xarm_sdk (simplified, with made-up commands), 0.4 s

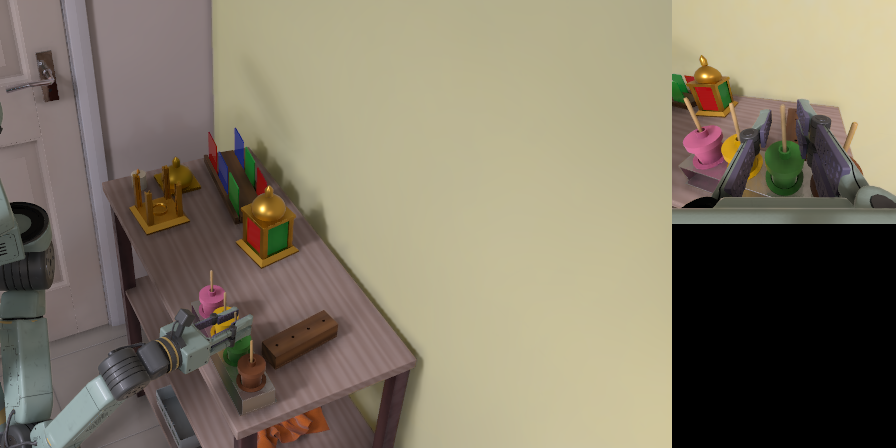R 547 -332 149, 96 24 -14, 25 -97 0, 30. Base. Camera 117 -1295 1288, 42 64 -64, 87 -49 8
arm.set_servo_cartesian([547.1, -331.9, 149.2, -179.1, -82.2, 13.4])
arm.set_gripper_position(212)
base.move(0.0, 0.0, 0.0)

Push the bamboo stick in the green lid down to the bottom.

arm.set_servo_cartesian([547.5, -331.4, 148.8, -179.5, -82.0, 13.7])
arm.set_gripper_position(0)
base.move(0.0, -0.2, 0.0)
